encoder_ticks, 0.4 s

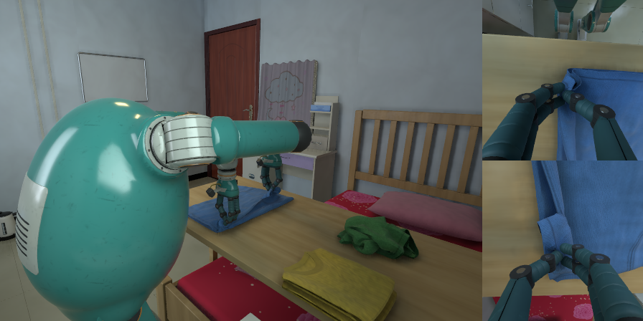R joints 95 36 -75 69 89 -86 -34, 566 -78 901, 0 0 -100, 5 100 0, 0, tips 0 -8 145, 12 4 146, -12 4 147. L joints 102 15 -86 106 85 -79 19, 284 -104 863, 0 0 -100, 5 100 0, 0, tips 0 8 145, 12 -4 147, -12 -3 146. Torso joints 463. Base. Camera -298 -691 1273, 72 65 -24, 67 -74 1
3132,2454,1195,2837,3056,1072,1662,0,0,-8,145,12,4,146,-12,4,147,3211,2222,1075,3252,3009,1149,2264,0,0,8,145,12,-4,147,-12,-3,146,463,0,0,2048

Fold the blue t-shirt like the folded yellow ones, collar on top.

3130,2528,1215,2890,3069,1048,1643,0,0,20,128,12,-19,133,-12,-19,133,3218,2205,1083,3231,3018,1143,2261,0,0,-22,126,12,20,133,-12,20,133,463,0,0,2048
